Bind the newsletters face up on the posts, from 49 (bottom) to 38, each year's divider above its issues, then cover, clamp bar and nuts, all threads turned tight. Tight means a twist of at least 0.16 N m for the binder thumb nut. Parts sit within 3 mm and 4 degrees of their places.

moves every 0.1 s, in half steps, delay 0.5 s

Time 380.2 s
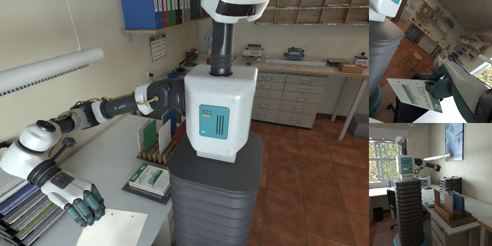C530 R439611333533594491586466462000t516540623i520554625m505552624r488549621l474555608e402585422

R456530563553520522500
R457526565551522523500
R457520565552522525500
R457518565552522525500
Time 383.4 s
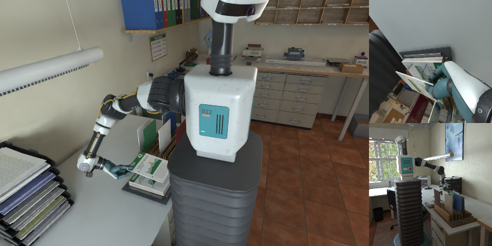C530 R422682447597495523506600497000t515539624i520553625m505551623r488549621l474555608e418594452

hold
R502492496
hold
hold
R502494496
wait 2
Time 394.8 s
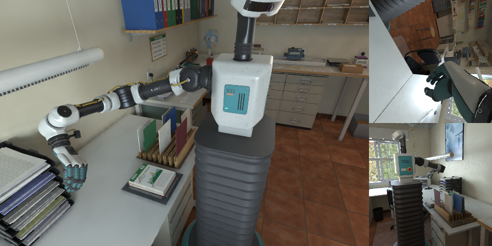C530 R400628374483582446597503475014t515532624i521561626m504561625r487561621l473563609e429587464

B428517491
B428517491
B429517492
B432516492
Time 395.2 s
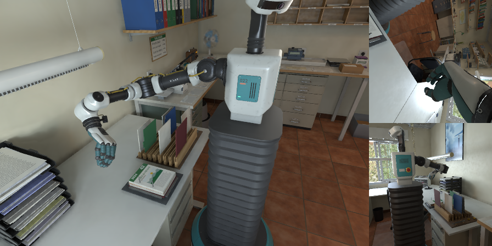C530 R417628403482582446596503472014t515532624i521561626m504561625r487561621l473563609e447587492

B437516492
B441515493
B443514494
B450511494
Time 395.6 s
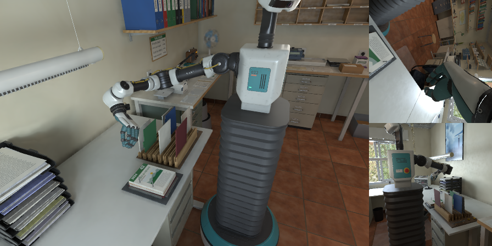C530 R433628432481582447595503470014t515532624i521561626m504561625r487561621l473563609e466587520

B456510494
B460510495
B467508496
B472507497
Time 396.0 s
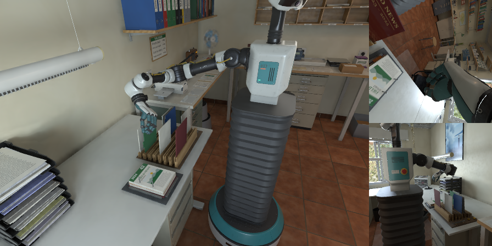C530 R450627458479582447595503468014t515532624i521561626m504561625r487561621l473563609e485587545

B480505498
B486503499
hold
B497499500
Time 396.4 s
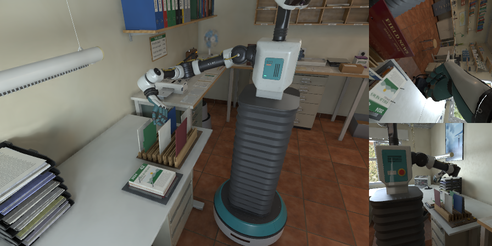C530 R460628475479582447594503466014t515532624i521561626m504561625r487561621l473563609e497587563

B496495500
B492490500
B488486500
B484482500
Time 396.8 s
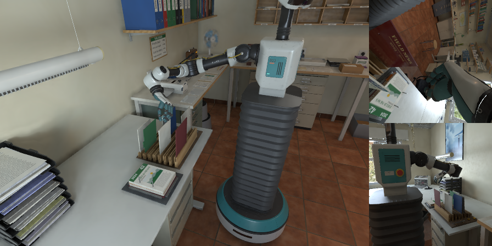C530 R465627482478582447594503466014t515532624i521561626m504561625r487561621l473563609e504587571

B480478500
B478474500
B476472500
B474470501
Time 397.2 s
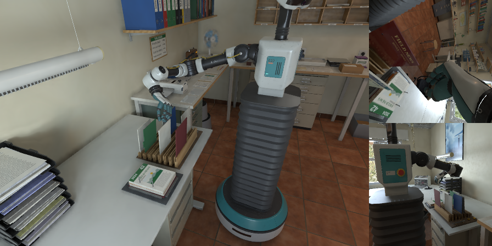C530 R463628484478582448594503466014t515532624i521561626m504561625r487561621l473563609e503587574

B473469501
B473468500
B473469500
B473469500
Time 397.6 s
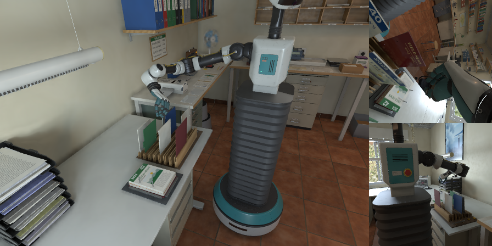C530 R459628497478582447594503466014t515532624i521561626m504561625r487561621l473563609e499587585

B475471501
B478474500
B480477500
B482480500
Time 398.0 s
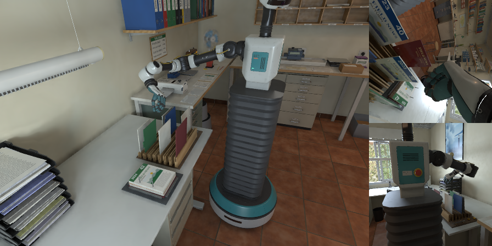C530 R452628512478582447594503466014t515532624i521561626m504561625r487561621l473563609e492587600

B487485501
B491489500
B494493500
hold
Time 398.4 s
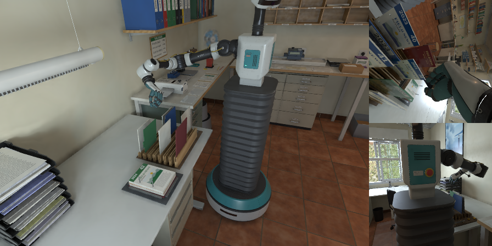C530 R446628527478582447594503466014t515532624i521561626m504561625r487561621l473563609e486587615

hold
hold
hold
hold
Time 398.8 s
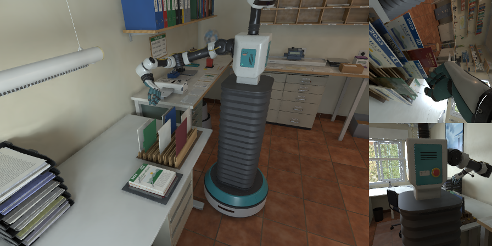C530 R443627534478582447594503466014t515532624i521561626m504561625r487561621l473563609e482587623

hold
hold
hold
hold
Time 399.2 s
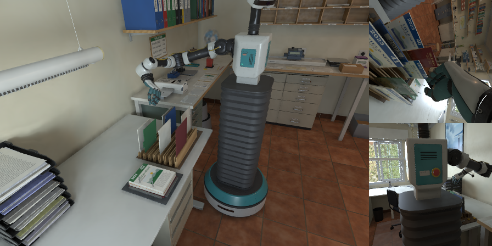C530 R443628534478582447594503466014t515532624i521561626m504561625r487561621l473563609e482587624

R503506501
R503518501499498498500
R500538500498498497500
R500556500497496495500
R502572499497496495500
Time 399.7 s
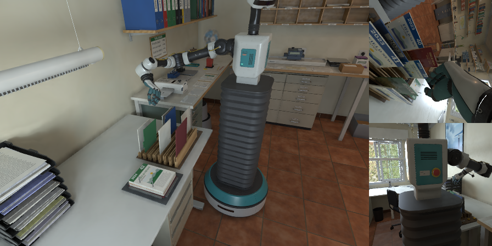C530 R443628534479582447594503466014t515532624i521561626m504561625r487561621l473563609e482587624

R503580501499494494500
R504576500500494496500
R504568500500496496500
R503554501499498498500
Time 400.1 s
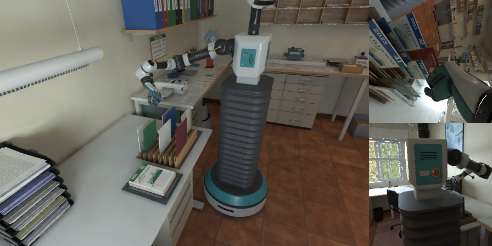C530 R443633534480582446594501467014t515532624i521561626m504561625r487561621l473563609e482590623

R499542503
R496532505
R495524503
R495516503
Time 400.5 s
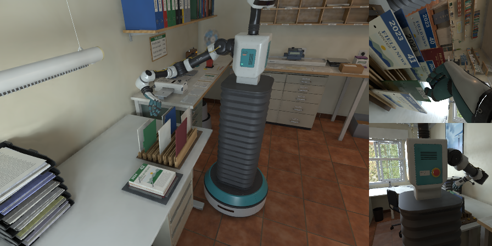C530 R443648534486582444596497471014t515532624i521561626m504561625r487561621l473563609e486600616

R497512502
R498508504
R498504501
R501500502
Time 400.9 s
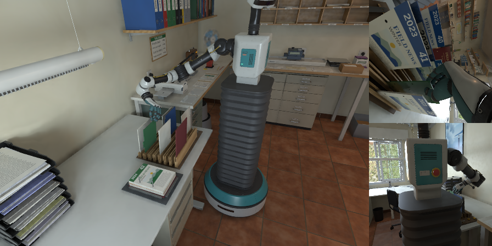C530 R442657535487582444596496471014t515532624i521561626m504561625r487561621l473563609e488605612

hold
hold
hold
hold
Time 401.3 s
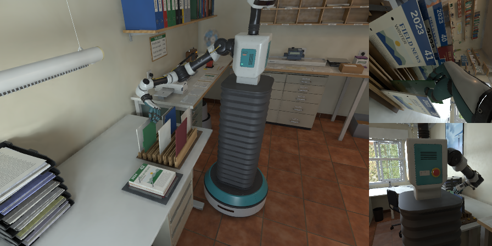C530 R441660535487582444596496471014t515532624i521561626m504561625r487561621l473563609e488607609

R504496502
hold
hold
R503496501
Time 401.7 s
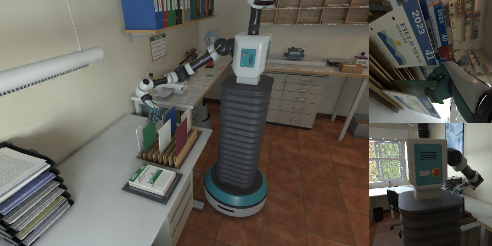C530 R441661535487582444596496471014t515532624i521561626m504561625r487561621l473563609e488607609

hold
hold
hold
Rt500504500i500494499m500495500r500496500l500496500
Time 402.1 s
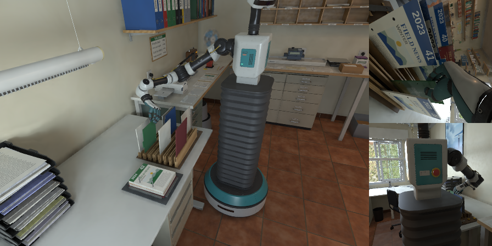C530 R441661535487582444596496471014t515532624i521561626m504561625r487561621l473563609e488607609

hold
Rt500504500i500494500m500495500r500495500l500496500
Rt500504500i500496500m500495500r500495500l500496500
Ri500495500m500495500r500495500l500496500
Rt500504500m500495500r500495500l500495500
R503494501t500505498i500497499m500499499r500494500l500493500
R503488501t502519492i499490495m500496497
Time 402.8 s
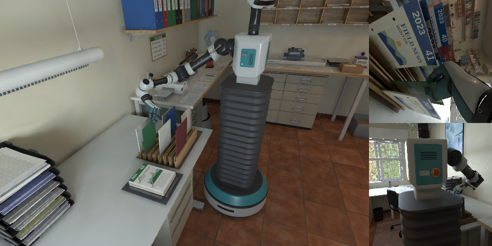C530 R441661535487582444596496471007t515535624i521556625m504558625r487559621l473560609e488607609

R503476501t504531484i499484492m501493495
R503458501502498503500t504533482i499482491m501492495r501494497
R501438502501494506500t504532483r502492496l500499500
R501418502501492509500i497481491m500491496
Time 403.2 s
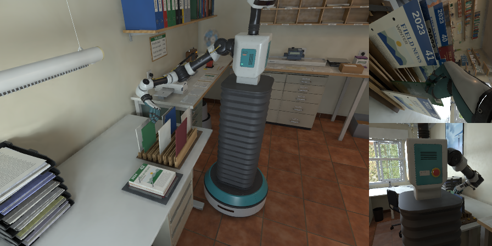C530 R441661535487582444596496471000t515537625i521553626m504552626r487553622l472555609e488607609

R500400500501492509500t503531484r502493497
R500386500502494508500i500479490m500492496r501496498
R503376498501496506500
R506368499500496504500i500476488r500499500
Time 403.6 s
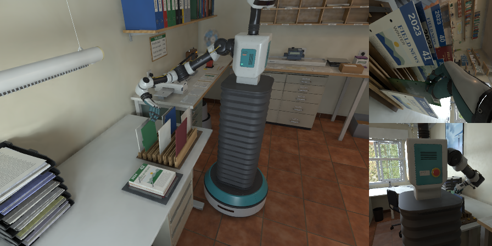C530 R441657535486582444596497472000t516540623i523552625m505552625r487551623l472550609e487605611

R508368498
R511370498
R516378495501500497500t500529485r500497498
R524390490499500494500
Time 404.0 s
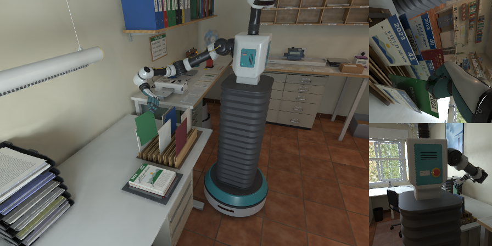C530 R440639535485582445597503477000t518542623i519554626m504551625r488546620l472549609e484597616

R541406483499500487500
R561420473498500478500
R581428468500500468500
R597434468503498461500t499529485r501499500
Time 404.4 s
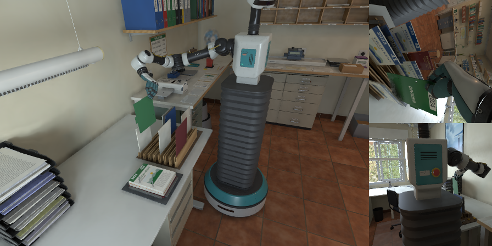C530 R441614535484582445597505478000t518542623i520554626m504551625r488547621l472549609e480586618

R605442473505498458500
R607456476509498455500
R605478482513502455500
R606504486516506453500
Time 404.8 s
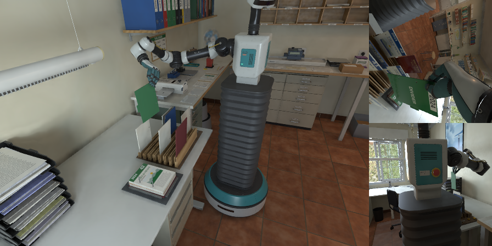C530 R448595532491583445597496478000t518542623i520554626m504551624r488546620l472549609e478582615

R599524490520510456500t498529485i499476488m500493496r500498499
R588536492521512457500
R571536495519510465500
R552530497515508475500
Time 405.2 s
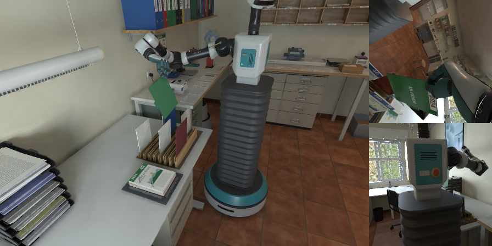C530 R468585527514584448593471478000t518542623i520554626m504551625r488547621l472549609e478583612

R528516497508506486500
R513506499
hold
hold
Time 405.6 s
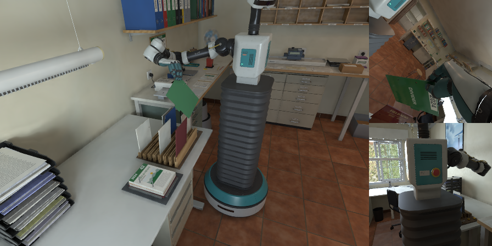C530 R488588525536583457580449468000t517541623i521554626m504551625r488548621l472549609e479584618

hold
hold
Rt497529485r500497498
R502498496
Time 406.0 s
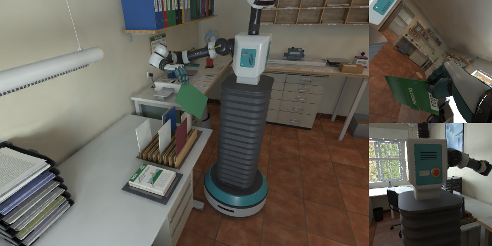C530 R495592524545581461571442461000t517541623i521554626m503551625r488548621l472549609e480583622

hold
hold
hold
Rl499506500
Rm501493497
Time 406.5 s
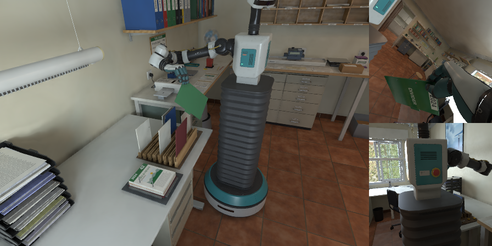C530 R495592524545581461571442461000t517541623i521554626m503551625r487548621l472549609e480583622

Rl500505500
Rl503500498
Rm501493496l503498498
hold
hold
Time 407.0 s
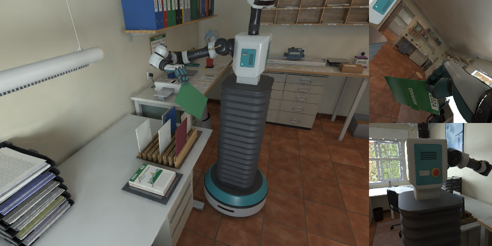C530 R495592524545581461571442461000t516541623i521554626m503551625r487548621l472550609e480584622

hold
hold
B502502500
B508510500
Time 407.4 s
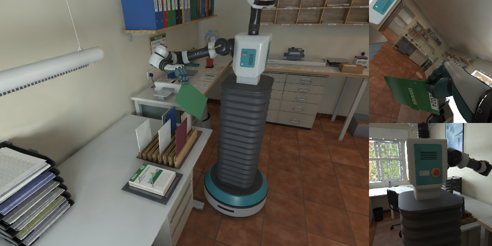C530 R495592524545581461571442461000t516541623i521554626m504551625r487548621l474553607e480584622

B517520500
B527530500
B534538500
B539544500
B541548500
B542548500
